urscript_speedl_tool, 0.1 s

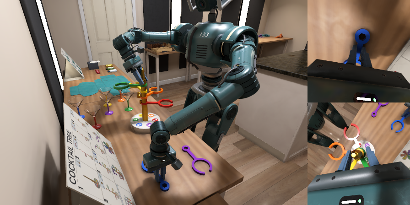R -60 296 823, 48 86 -16, -32 0 -95, 41. L 10 553 455, 0 100 0, -90 0 -44, 13. Base. Camera 566, -1 46 89, 100 2 0

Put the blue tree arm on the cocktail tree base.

speedl(in_tool([-0.013, -0.002, -0.018, 0.00, 0.00, 0.00]), a=5) # right
rq_move(159) # right
speedl(in_tool([0.000, 0.001, -0.026, 0.00, 0.00, 0.00]), a=5) # left
rq_move(255) # left
set_base([0.000, 0.000, 0.00])
